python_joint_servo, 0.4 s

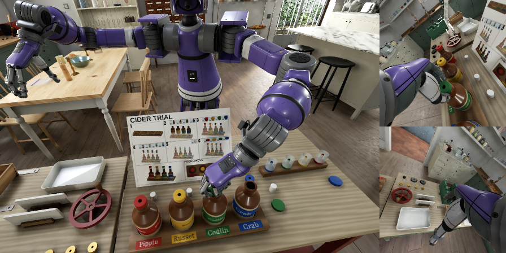R joints 105 73 -62 97 -104 81 -155, 516 -395 410, 0 0 -100, 100 -6 0, 96, tips 15 -12 123, 21 106 124, 4 106 125, -13 107 122. L joints 97 50 -90 71 110 -50 -42, 587 238 187, 0 0 -100, -60 80 0, 36, tips 15 -22 124, 24 -73 125, 6 -73 125, -10 -43 56. Torso joints 487. Base. Camera 871 262 643, -74 -26 -62, -30 95 -4
right.servo_j([1.834, 1.271, -1.082, 1.687, -1.821, 1.418, -2.710])
right.gripper.move(0.096)
right.move_thumb(0.015, -0.012, 0.123)
right.move_index(0.021, 0.106, 0.124)
right.move_middle(0.004, 0.106, 0.125)
right.move_ring(-0.013, 0.107, 0.122)
left.servo_j([1.699, 0.866, -1.562, 1.247, 1.914, -0.867, -0.727])
left.gripper.move(0.036)
left.move_thumb(0.015, -0.022, 0.124)
left.move_index(0.024, -0.073, 0.125)
left.move_middle(0.006, -0.073, 0.125)
left.move_ring(-0.010, -0.043, 0.056)
torso.move(0.487)
base.move(0.000, 0.000, 0.000)

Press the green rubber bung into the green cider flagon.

left.servo_j([1.727, 0.872, -1.553, 1.262, 1.906, -0.896, -0.702])
left.gripper.move(0.015)
left.move_thumb(0.015, -0.032, 0.124)
left.move_index(0.024, -0.061, 0.126)
left.move_middle(0.006, -0.062, 0.125)
left.move_ring(-0.010, -0.040, 0.067)
